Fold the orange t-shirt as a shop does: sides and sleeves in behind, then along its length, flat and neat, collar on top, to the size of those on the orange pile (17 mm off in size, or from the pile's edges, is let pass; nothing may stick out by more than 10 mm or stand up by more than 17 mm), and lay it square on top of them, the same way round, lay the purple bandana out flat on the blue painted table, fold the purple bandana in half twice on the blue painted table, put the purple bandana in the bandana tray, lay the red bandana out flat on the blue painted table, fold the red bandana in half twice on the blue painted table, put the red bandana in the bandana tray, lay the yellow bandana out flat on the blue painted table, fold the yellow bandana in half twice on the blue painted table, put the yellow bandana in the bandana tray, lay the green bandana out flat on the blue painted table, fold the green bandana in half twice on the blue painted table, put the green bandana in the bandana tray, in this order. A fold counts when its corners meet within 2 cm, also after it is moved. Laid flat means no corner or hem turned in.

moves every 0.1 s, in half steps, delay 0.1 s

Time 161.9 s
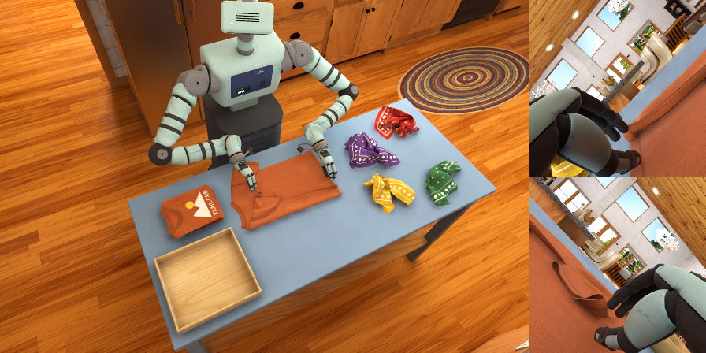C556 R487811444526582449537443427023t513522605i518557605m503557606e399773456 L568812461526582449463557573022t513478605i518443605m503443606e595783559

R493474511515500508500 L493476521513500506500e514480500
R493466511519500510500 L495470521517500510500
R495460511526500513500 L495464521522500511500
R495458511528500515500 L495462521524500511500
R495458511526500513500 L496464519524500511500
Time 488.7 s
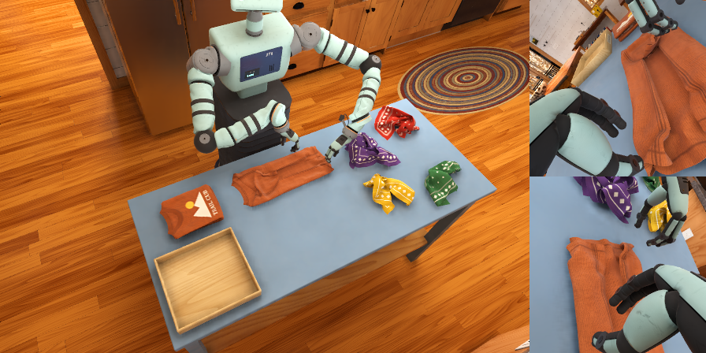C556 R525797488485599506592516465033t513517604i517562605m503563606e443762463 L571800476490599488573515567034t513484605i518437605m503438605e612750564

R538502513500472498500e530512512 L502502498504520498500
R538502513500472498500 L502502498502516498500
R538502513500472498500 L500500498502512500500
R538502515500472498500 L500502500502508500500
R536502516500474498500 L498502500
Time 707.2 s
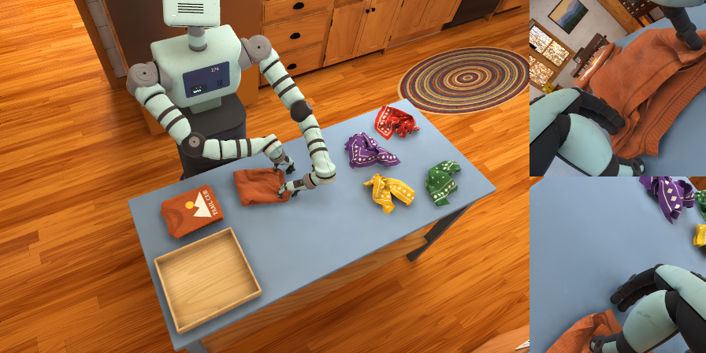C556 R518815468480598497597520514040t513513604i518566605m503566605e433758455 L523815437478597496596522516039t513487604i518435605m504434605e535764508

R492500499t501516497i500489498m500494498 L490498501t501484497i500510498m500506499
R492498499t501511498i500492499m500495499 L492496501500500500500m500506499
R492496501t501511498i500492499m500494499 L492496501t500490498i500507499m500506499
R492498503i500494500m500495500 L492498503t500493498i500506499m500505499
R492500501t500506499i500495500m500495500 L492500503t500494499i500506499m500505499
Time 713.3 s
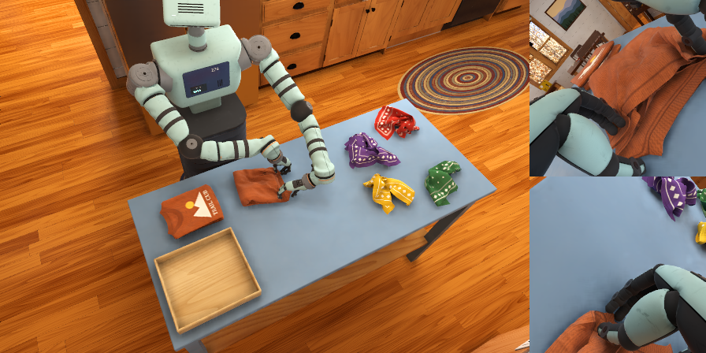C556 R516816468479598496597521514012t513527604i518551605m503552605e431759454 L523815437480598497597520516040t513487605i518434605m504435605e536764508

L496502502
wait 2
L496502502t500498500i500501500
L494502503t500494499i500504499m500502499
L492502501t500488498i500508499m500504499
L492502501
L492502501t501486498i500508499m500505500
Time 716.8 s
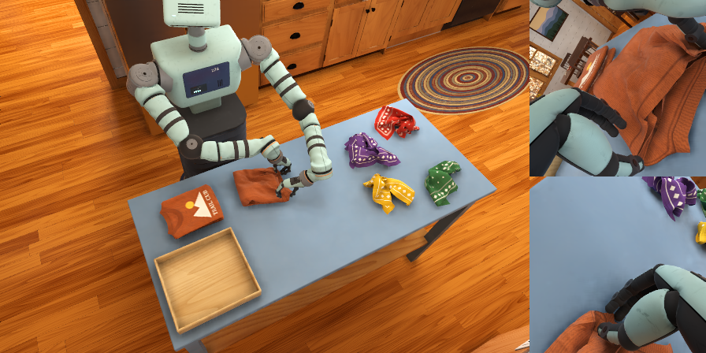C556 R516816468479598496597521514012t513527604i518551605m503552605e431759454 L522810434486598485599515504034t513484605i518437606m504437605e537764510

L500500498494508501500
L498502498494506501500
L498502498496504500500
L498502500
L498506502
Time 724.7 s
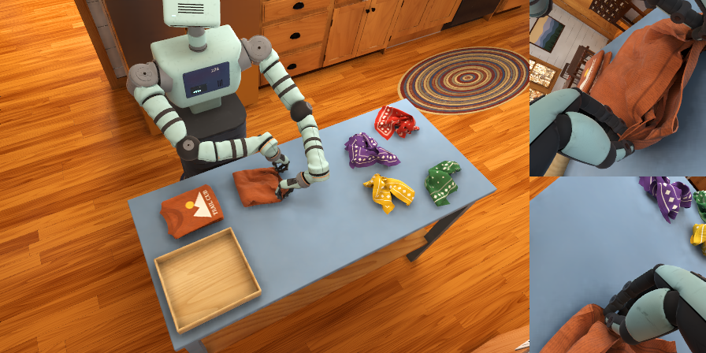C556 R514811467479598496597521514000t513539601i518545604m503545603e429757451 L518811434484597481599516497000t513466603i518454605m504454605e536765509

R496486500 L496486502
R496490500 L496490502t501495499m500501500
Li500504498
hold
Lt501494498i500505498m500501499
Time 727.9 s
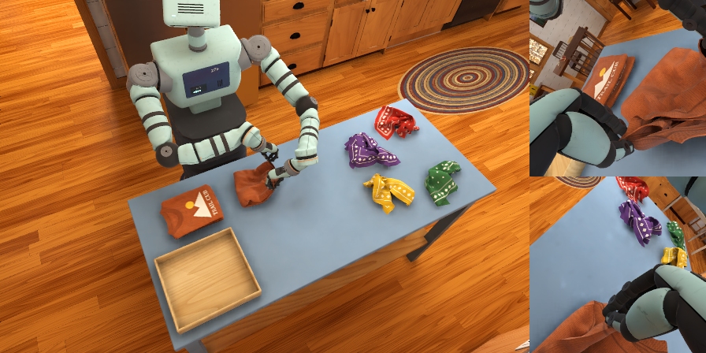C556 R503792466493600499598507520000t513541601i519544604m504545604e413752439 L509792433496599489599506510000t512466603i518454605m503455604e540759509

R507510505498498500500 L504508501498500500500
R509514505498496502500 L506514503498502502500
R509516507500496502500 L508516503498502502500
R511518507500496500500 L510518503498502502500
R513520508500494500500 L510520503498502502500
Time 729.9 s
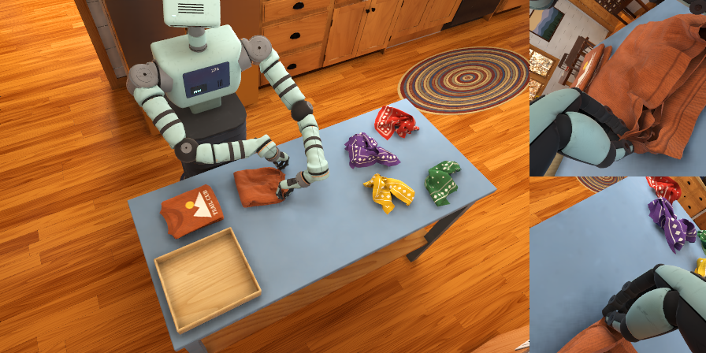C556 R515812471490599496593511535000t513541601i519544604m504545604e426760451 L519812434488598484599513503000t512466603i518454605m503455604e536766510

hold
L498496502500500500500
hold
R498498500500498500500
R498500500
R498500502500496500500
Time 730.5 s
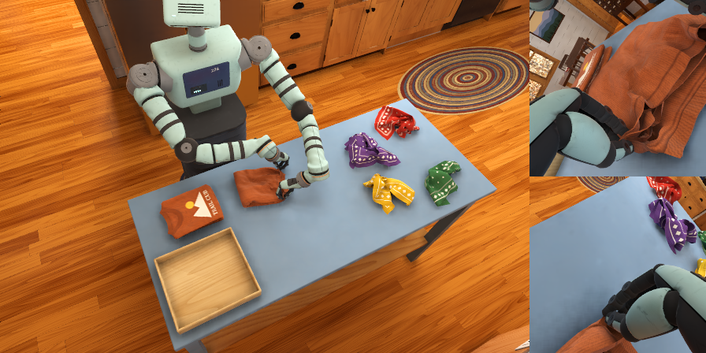C556 R515812470490599496593511536000t513541601i519544604m504545604e426760451 L519811434487598484599514503000t512466603i518454605m503455604e536766510

R498502500500494498500
R498502500500494498500
R498500500500494500500
R498498502500494500500t501505497i498494497m500498498
R498496502t500493501i499503500m500505500
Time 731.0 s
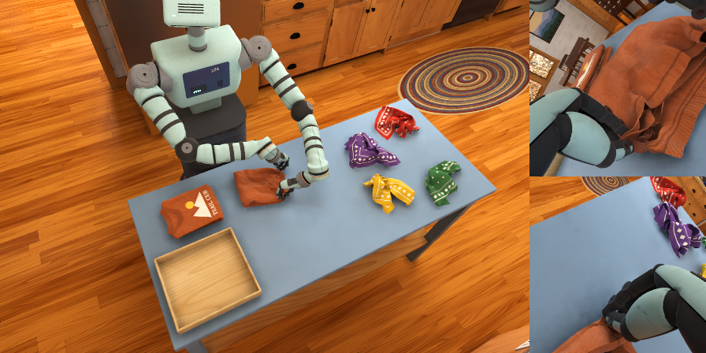C556 R515813470490599496591510540000t513541601i519544604m504545604e427761452 L519811434487598484599513503000t512466603i518454605m503455604e536766510

R498496500500496500500t500485503i500509501m500509501
R498494500498496500500t500484503i500509501m500510501
R496494502498496500500m500506501
R496494502500496500500t500494501
R498494500500494500500
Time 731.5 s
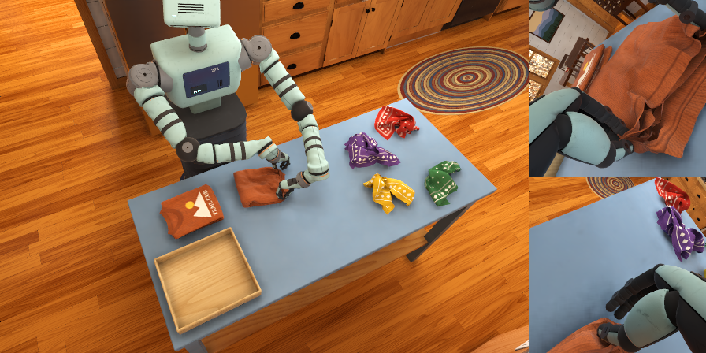C556 R515813471490599495589511544017t512525604i518554605m504554605e427760452 L519811434487598484599513503000t512466603i518454605m503455604e536766510

R498494500500494500500t500498500i500503500m500502500
R496492500500494500500t500494500i500506500m500506500
R496488500500494500500i500506500
R496484499500492500500
R496482499498492500500
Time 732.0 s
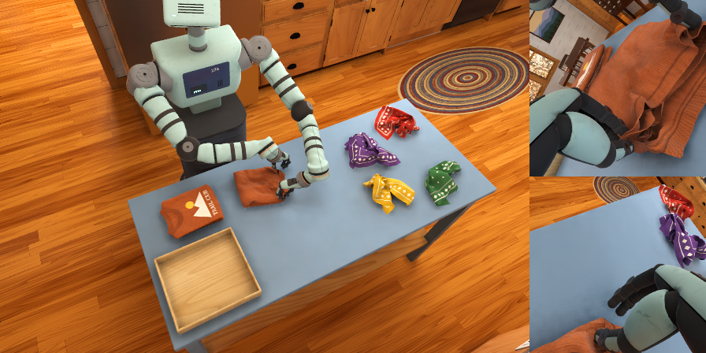C556 R515811470491599494586511549028t512519604i518559605m504560605e428759452 L519811434487598484599513503000t512466603i518454605m503455604e536766510

R496484499498492502500
R496486497500492502500t500498500i500502500m500502500
R498492496500494502500
R498498496498494500500
R496498497498494500500
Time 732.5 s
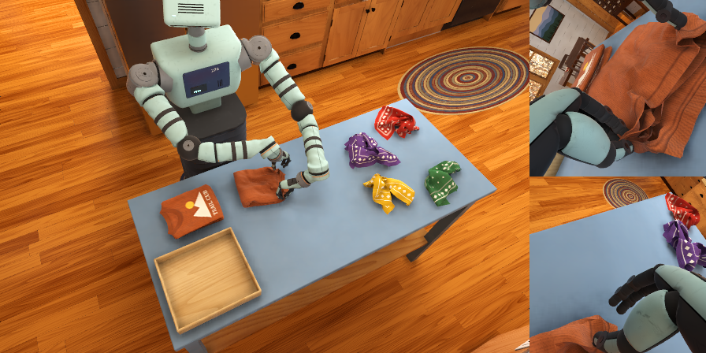C556 R515808469489599493583513555032t512517604i518562605m504562605e429757452 L519811434487598484599513503000t512466603i518454605m503455604e536766510

R496500497
R498500496500498502500
R498500498500496502500
hold
hold
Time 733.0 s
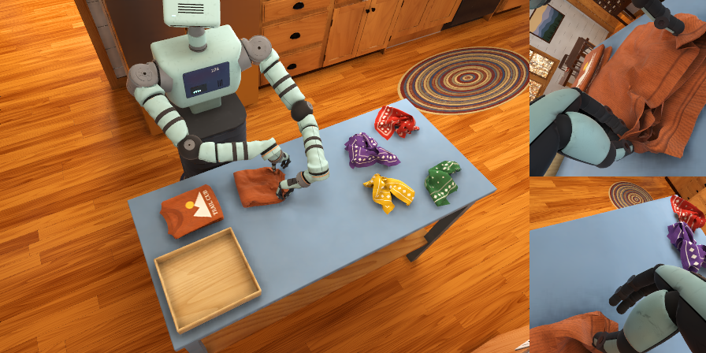C556 R515809468488599492580514558033t512517604i518562605m504562605e430757452 L519811434487598484599513503000t512466603i518454605m503455604e536766510

R496496500
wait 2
R498500500
R498502500498502500500
R496506502
R496510502500502500500
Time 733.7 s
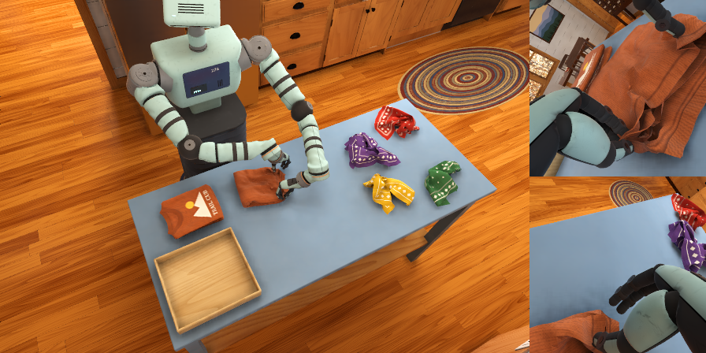C556 R515810468488599491581515557033t512517604i518562605m504562605e430757452 L519811434487598484599513503000t512466603i518454605m503455604e536766510

R498512500500504500500
R498514500
R496512500498502500500
R496510500498502500500
R498508500
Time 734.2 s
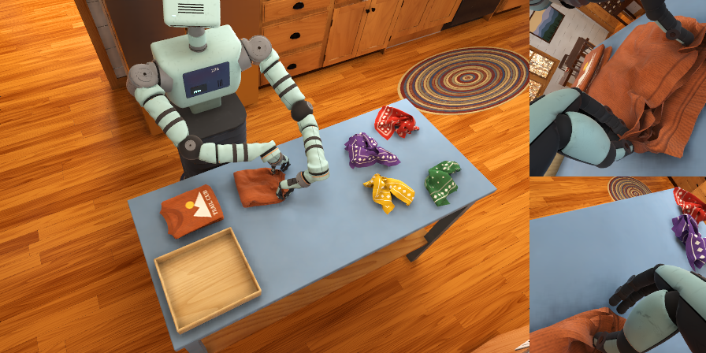C556 R515814468488599491582515555033t512517604i518562605m504562605e430759454 L519811434487598484599513503000t512466603i518454605m503455604e536766510

R498506500500502500500t501499500
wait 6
R496500500t500500501
hold
hold
hold
R496500500i500501500
hold
hold
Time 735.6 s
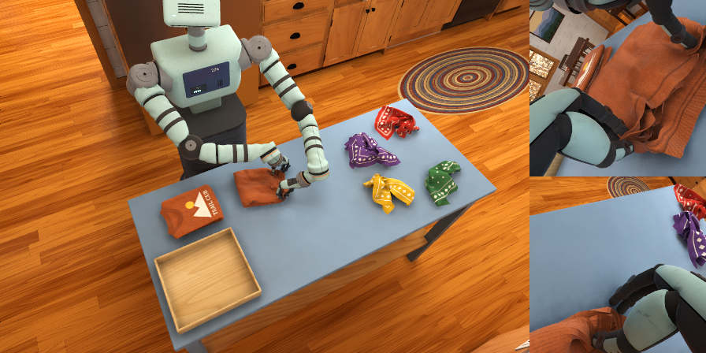C556 R515816468487599491582515554033t513516605i518562605m504562605e430760454 L519811434487598484599513503000t512466603i518454605m503455604e536766510

Rt500500499
hold
R496502500t500501499i500499500m500499500
R494502501t500502500
R494502499t501508499i500496500m500498500
R494502499t501516497i500491499m500496499
R492502497t502522494i500486497m500493498
Rt502519494i500487497m500493498
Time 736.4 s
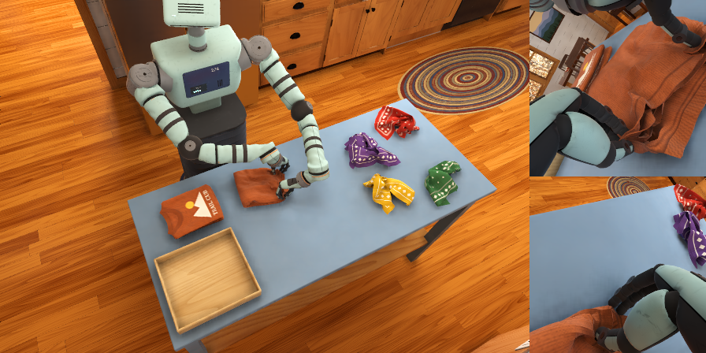C556 R514816468487599491582515554021t513525603i517557605m504559605e430760454 L519811434487598484599513503000t512466603i518454605m503455604e536766510

R496500499t501514495i500491497m500493498
R496500500t500507498m500495499
R494498501t500507498i500494498m500495499
R494498499t500506499i500495499m500497500
Rt500505499m500497500
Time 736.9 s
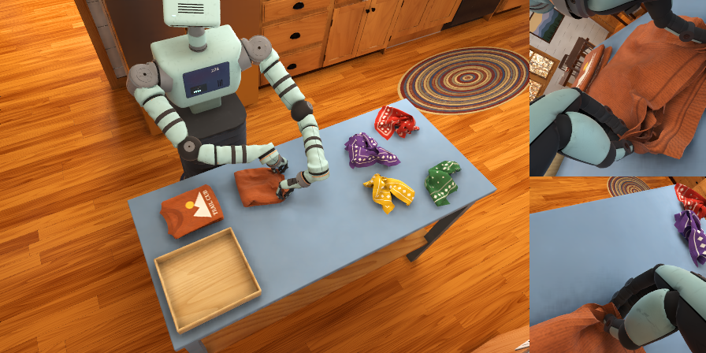C556 R513816467487599491582515554003t514536600i518550603m504552603e429760453 L519811434487598484599513503000t512466603i518454605m503455604e536766510

Rt500502500i499496499m500498500
Rt499499501i499497500m500499501
Rt499497502i500499500
Rt499495502i500500501m500500501
R494500501t500500501i500497500m500498500
R494500499t500507498i500492498m500496499
R492500497t501511496i500490496m500495498
R492500497t501511495i500490496m500495498
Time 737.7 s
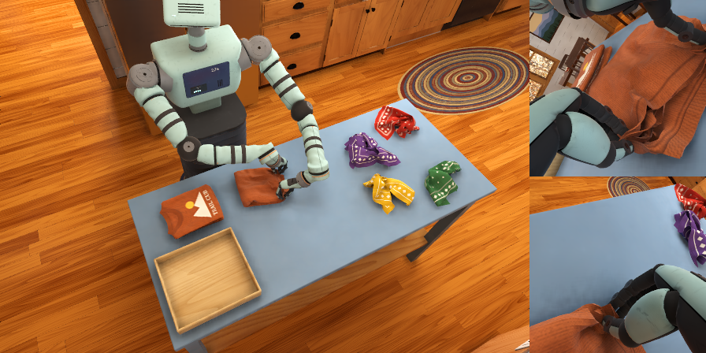C556 R513816467487599491582515554003t514535602i517550605m504550604e428761453 L519811434487598484599513503000t512466603i518454605m503455604e536766510

hold
R496498499t501511496m500496499
hold
R496500500
Rm500496498
Ri499490496
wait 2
R496498499
hold
R496500500
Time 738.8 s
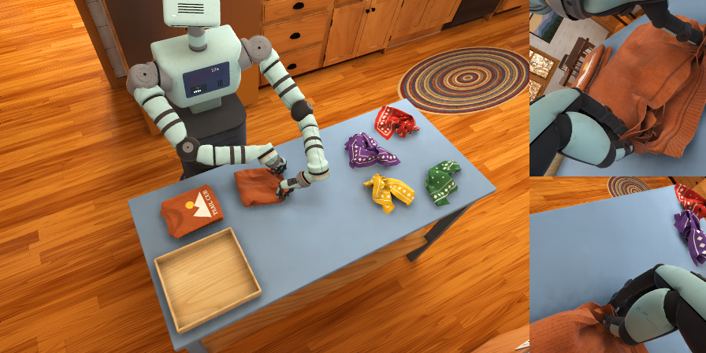C556 R512816466487599491582515555001t514536602i518550604m503549604e428761452 L519811434487598484599513503000t512466603i518454605m503455604e536766510

Rt501511495
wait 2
R496496500 L496496500
R494494501500502500500m500496499 L494492501
R494490499500502498500 L494490501
R494484501500502498500 L492488501502498498500
R492480501502504498500t501512495i499489496 L490484501
R490476501502504498500 L490482501
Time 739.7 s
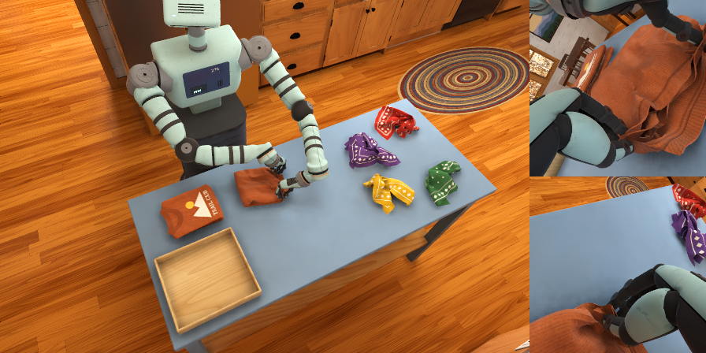C556 R512814466488599491583515553001t514536602i518549604m503548604e427760451 L519810434488598484599513503000t512466603i518454605m503455604e537765510

R490474501502504498500 L490480501502498498500
R492474501502506498500m501496498 L490480501
R492474501502506498500 L490480499502500498500
R490474501502504498500 L490480499502498498500
R490474501502504498500 L490482501502498498500
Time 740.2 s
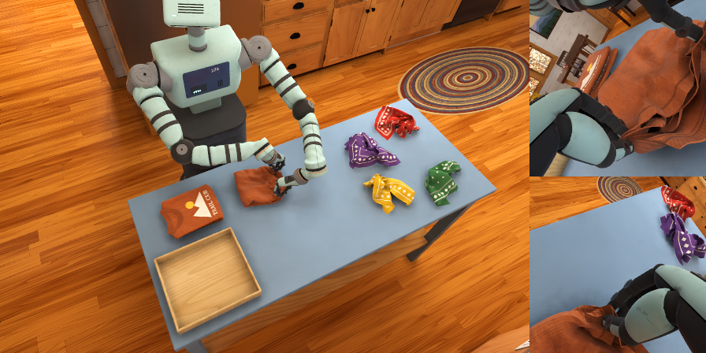C556 R510808466490599493586512549001t514535602i518549605m504548604e423758448 L517806434490598486599511505000t512466603i518454605m503455604e538764510

R492476501502504498500 L490484501
R494478501502504498500 L490484501502500500500
R494482501502504498500 L492486501
R494486501 L494490501502500498500
R496490500 L496492500
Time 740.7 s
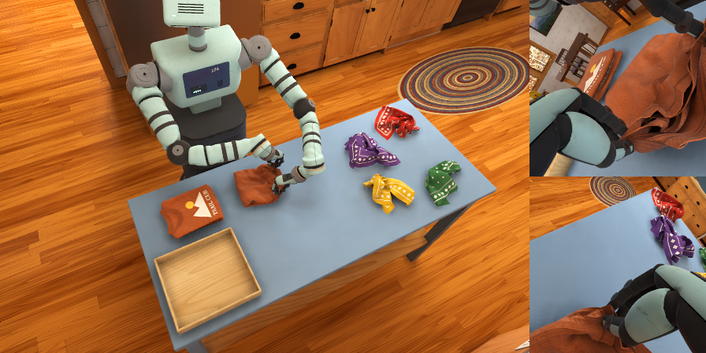C556 R509803466492600495588510546001t514535602i518549605m504548604e421757445 L515802433491599487599510506000t512466603i518454605m503455604e538763510

hold
R496496502
hold
L496496502
hold
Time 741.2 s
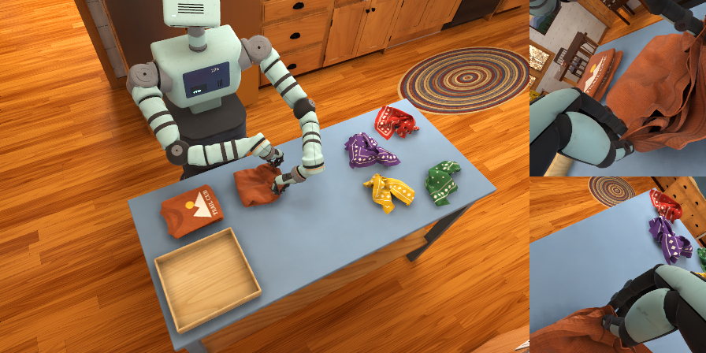C556 R508802466492600495588510546001t514535602i518549605m504548604e420756445 L515801433492599488599509506000t512466603i518454605m503455604e538762509

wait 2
R496494500500500498500 L496494500500498500500
R494490501 L494490501
R488486499502500498500 L492486501500498498500
R484482500 L488482499502496498500
R482478500502498498500 L486476498502494498500
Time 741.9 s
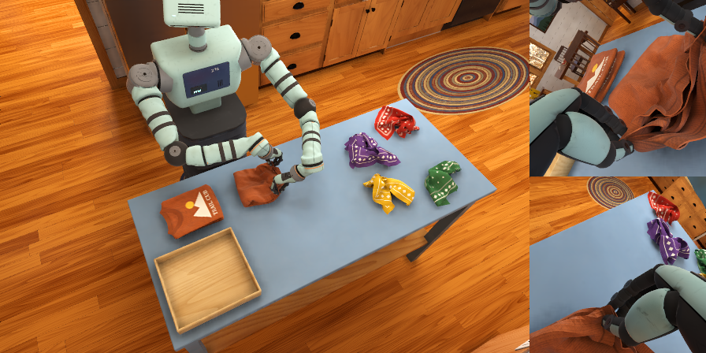C556 R507800466493600496588508546001t514535602i518549605m504548604e419756444 L514800433493599488599508508000t512466603i518454605m503455604e539762510

R480474500502498498500 L484472498502494498500
R478470501502498498500 L482472498504494498500
R476468499501498496500 L482470498503494496500
R476468499501498496500 L482468498503494496500
R476468499502498498500 L479466497504494498500
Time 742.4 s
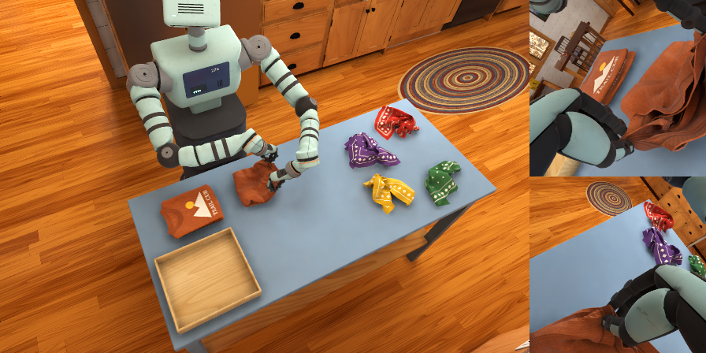C556 R502793466496600497588505548001t514535602i518549605m504548604e414754440 L510793432497599490599505514000t512466603i518454605m503455604e540759509

R476468499504498498500 L479468497504494498500
R476468501504498498500 L480468499502494498500
R478472501502498498500 L482470498502494498500
R480474500502498498500 L484472498502494498500
R482476500502498498500 L486476498502496498500
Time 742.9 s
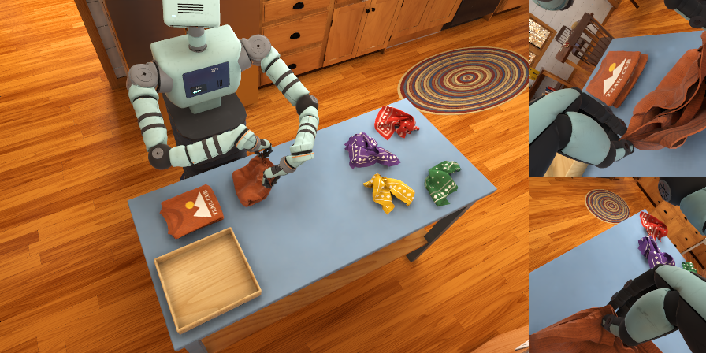C556 R496785466499600499587501550001t514535602i518549605m504548604e408751436 L505785431500600493598502520000t512466603i518454605m503455604e540755506

R484480500502498498500 L488480499502496498500
R488486501 L492486501
R492490501 L494490501
L496492500502500500500
hold
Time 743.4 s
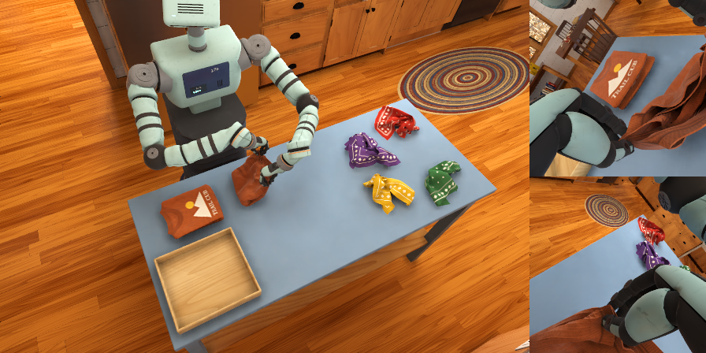C556 R493782465500600500586500550001t514535602i518549605m504548604e404750435 L503781431501600494598500522000t512466603i518454605m503455604e540753505

hold
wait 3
R500496504
hold
R498498502
R498498500500500498500
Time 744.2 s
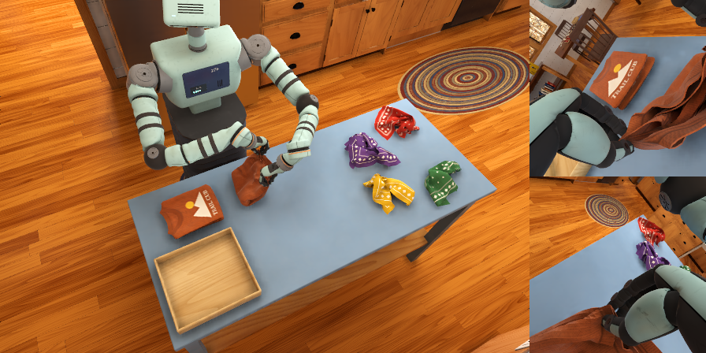C556 R493781466500600500586500550001t514535602i518549605m504548604e405749435 L503781430501600495598500522000t512466603i518454605m503455604e540752505

hold
hold
hold
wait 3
R496494502 L498494502
R496490502 L500490504
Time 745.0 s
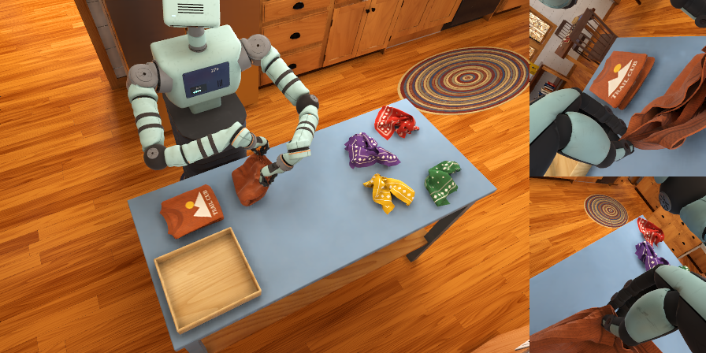C556 R493782465501600500586499550001t514535602i518549605m504548604e404750435 L503781430501600495598500522000t512466603i518454605m503455604e540752505

R498486502 L500486504500498500500
R497480504 L500480504500496500500
R497476504500498500500 L501474506
R497472504 L501472506500498500500
R496468502500498500500 L503468506500496500500
